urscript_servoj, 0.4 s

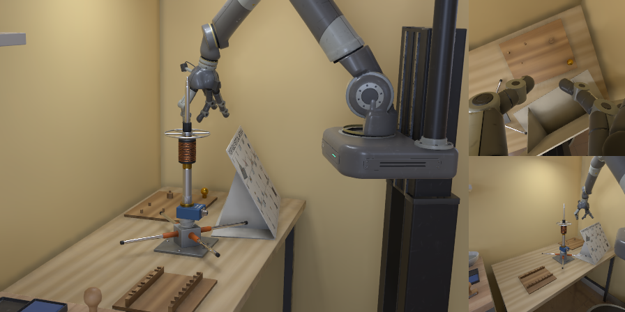R joints 15 31 -38 101 20 45 55, 508 -442 317, 23 -22 -95, -71 -70 -1, 38, tips 0 -32 176, 30 125 157, 0 29 178, -30 123 159. Torso joints 787. Base. Camera 543 1617 656, -8 -97 -22, -100 8 2
servoj([0.2614, 0.5382, -0.6716, 1.7673, 0.3548, 0.7860, 0.9552])
rq_move(192)
set_thumb([0.000, -0.032, 0.176])
set_index([0.030, 0.125, 0.157])
set_middle([0.000, 0.029, 0.178])
set_ring([-0.030, 0.123, 0.159])
set_torso([0.787])
set_base([0.000, 0.000, 0.0000])

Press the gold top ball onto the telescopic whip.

servoj([0.3656, 0.7719, -0.6429, 1.6710, 0.5496, 0.6252, 1.0899])
rq_move(193)
set_thumb([0.000, -0.031, 0.176])
set_ring([-0.030, 0.125, 0.157])
set_base([0.000, 0.000, -0.0002])
